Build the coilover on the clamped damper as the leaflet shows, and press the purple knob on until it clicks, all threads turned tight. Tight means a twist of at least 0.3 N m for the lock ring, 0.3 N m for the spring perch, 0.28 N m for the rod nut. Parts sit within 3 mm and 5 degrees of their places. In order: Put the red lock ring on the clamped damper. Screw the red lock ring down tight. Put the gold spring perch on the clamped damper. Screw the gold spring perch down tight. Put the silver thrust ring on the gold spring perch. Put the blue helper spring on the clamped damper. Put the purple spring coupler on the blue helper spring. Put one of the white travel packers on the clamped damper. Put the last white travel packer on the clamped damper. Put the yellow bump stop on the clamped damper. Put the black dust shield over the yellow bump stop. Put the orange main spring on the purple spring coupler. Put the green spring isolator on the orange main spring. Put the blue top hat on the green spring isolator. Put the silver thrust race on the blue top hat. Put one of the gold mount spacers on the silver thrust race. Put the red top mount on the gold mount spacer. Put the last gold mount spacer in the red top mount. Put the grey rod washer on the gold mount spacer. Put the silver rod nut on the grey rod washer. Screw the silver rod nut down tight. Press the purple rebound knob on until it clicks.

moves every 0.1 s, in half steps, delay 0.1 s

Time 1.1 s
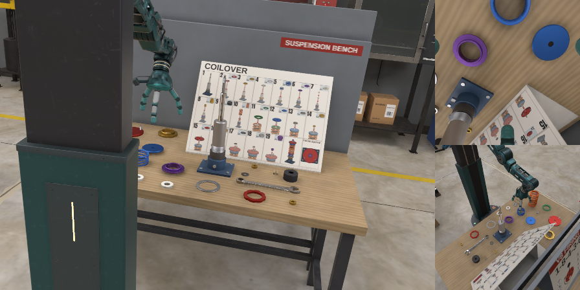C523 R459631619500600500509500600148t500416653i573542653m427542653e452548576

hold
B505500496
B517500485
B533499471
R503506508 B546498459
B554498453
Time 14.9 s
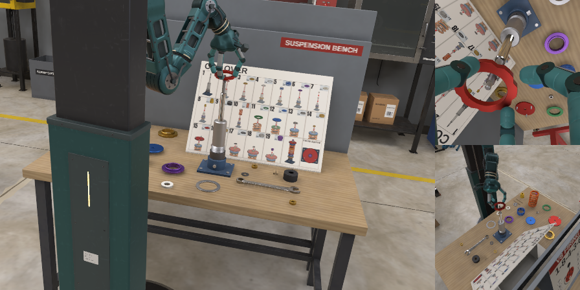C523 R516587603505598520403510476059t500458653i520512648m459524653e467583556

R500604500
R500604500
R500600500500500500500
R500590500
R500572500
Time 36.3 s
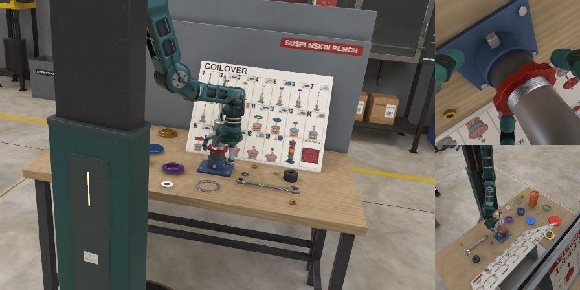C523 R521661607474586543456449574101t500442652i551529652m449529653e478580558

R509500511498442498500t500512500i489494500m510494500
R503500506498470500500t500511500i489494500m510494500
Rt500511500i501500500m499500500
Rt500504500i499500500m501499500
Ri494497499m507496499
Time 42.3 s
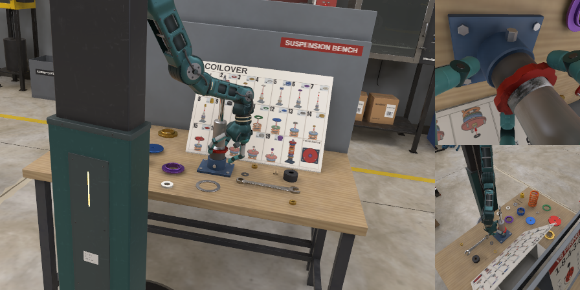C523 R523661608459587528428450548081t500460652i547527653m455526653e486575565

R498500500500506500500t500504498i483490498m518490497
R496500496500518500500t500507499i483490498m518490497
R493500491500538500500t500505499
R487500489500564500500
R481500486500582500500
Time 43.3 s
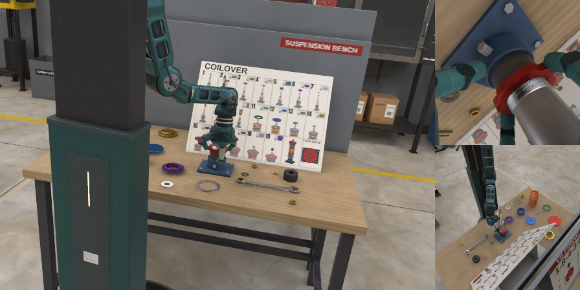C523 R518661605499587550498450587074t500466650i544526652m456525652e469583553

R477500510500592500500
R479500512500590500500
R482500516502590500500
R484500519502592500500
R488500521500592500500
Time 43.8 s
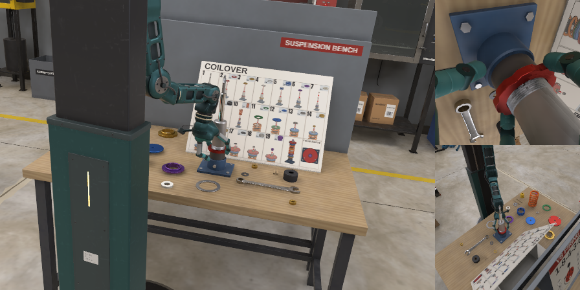C523 R513661607537587534563450559074t500466650i544525653m456525653e461585550

R492500523500592500500
R496500524500590500500
R500500524502592500500
R504500524502592500500
R508500523500592500500
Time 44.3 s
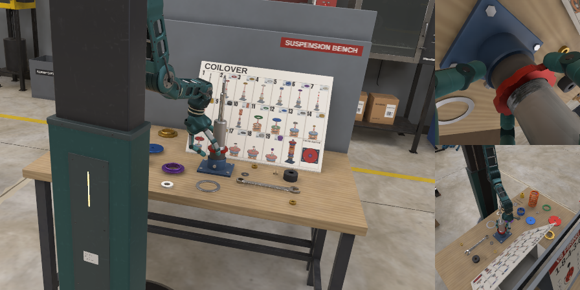C523 R512661612550586495586450491074t500466650i544525653m456525653e465582560

R510500521500586500500t500499500i485492498m517490497
R510500517502572500500t500492501i492495499m510494499
R509498511502554500500t500482502i501501500m499500500
R505498507500528500500t500478502i506504500m494503500
R502500502500508500500i507504500m494504500
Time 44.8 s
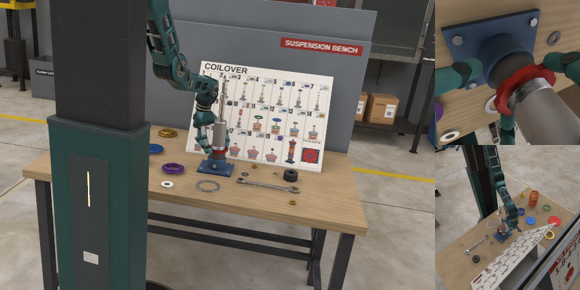C523 R513661616535586464559450437080t500458652i545526653m455526653e473576574

Rm494503500
Rm497502500
Ri501500500m499500500
R500500498
R498500498500488500500
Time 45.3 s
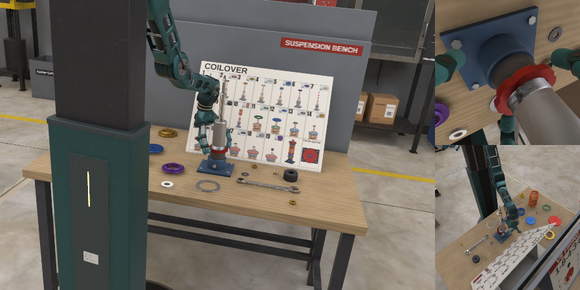C523 R514661616533586462557450435101t500442653i551529653m449530653e474576575

R495500493500470500500
R489500487500444500500
R488500481500418500500
R490500475500402500500
R494500473498398500500
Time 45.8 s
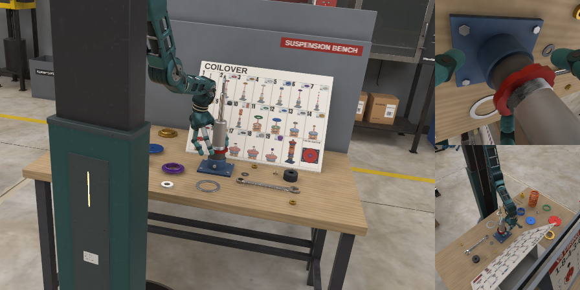C523 R512661614545587478577450461101t500442653i551529653m449530653e468580567

R500500474498398500500
R504502474500398500500
R508502477500398500500
R512500479498398500500
R518500484498398498500
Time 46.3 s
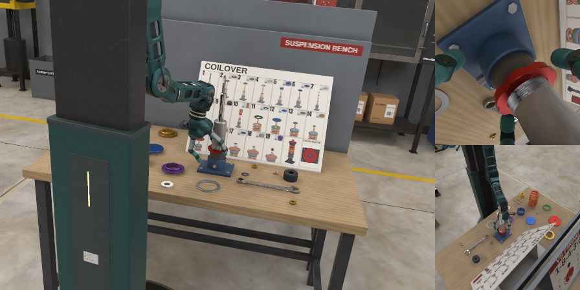C523 R512661608544587524577450540101t500442653i551529653m449530653e462584552

R519500486500396500500
R523500490500398500500
R525500494498398500500
R526500498498398498500
R526500502500398498500
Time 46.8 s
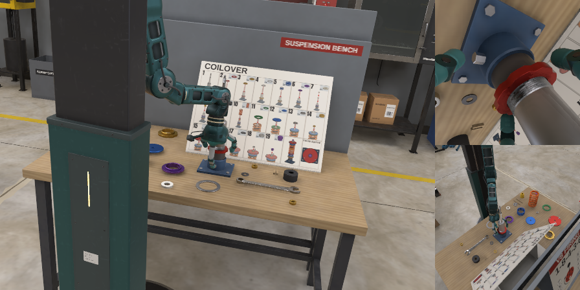C523 R517661606507586550512450586101t500442653i551529653m449530653e467584552

R524500506500398500500
R521500512498398500500t500501500i499500500
R517498514498410498500t500506500i494497500m505497500
R513498513498428498500t500511500i490494500m510494500
R507500507500454500500i490494500
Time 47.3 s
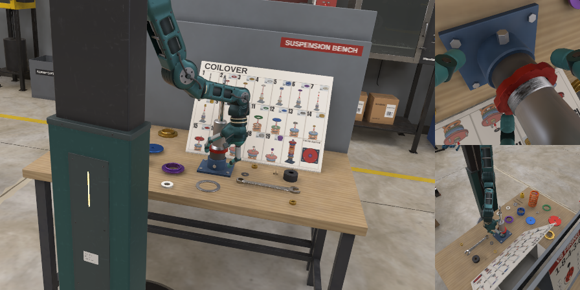C523 R522661607465586536440450562099t500444653i550529653m449529653e482578562

R502500502t500510500i499499500m510494500
Rt500511500i501501500m500500499
Rt500501500i498499500m501499500
Rt500502499i491495499m508496499
R498500498500506500500t500506497i483490497m517490497
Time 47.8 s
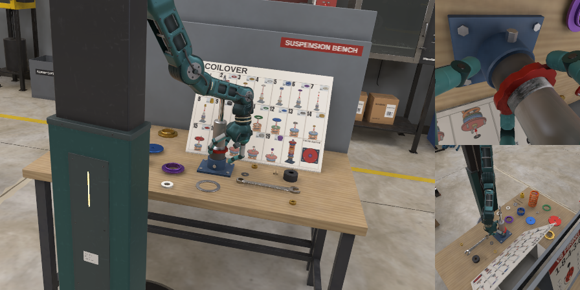C523 R523661608459586528428450549082t500459653i547527653m455526653e486575565

R496500496500520500500t500514496i476486495m524486495
R493500491500542500500
R487500487500568500500m523487495
R483500486500586500500t500501500
R479500490500592500500
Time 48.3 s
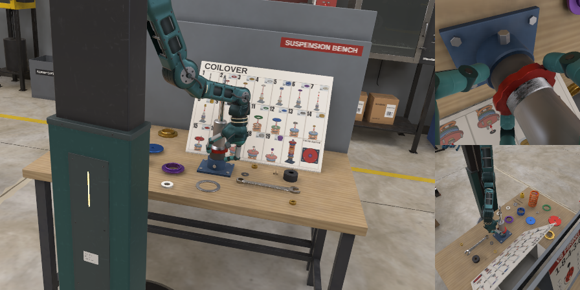C523 R521662607469587539446450568071t500470649i544525652m456525653e480579560

R476500494500592500500
R476500498500592500500
R476500502500592502500
R478500504502592500500
R479500508502590500500
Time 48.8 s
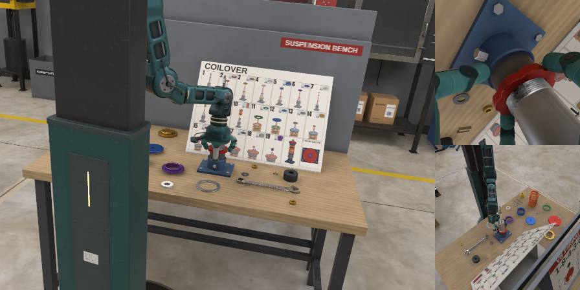C523 R517661606509587549515450585071t500470649i543525652m456525653e466584551

R481500512500590500500
R482500516500592500500
R484500519502592500500
R488500521502592500500
R492500523500592500500
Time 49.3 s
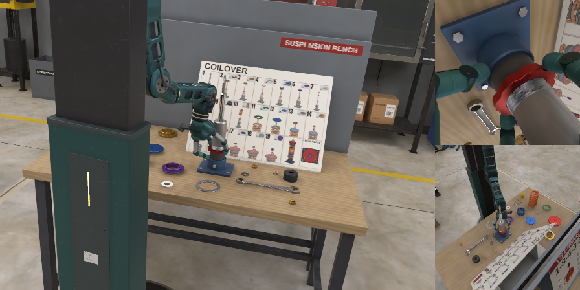C523 R513662608543586526574450545071t500470649i543525652m456525653e462584552

R496500524500592500500
R500500524502590500500
R504498522502590500500
R508498523500592502500
R510500521500586502500
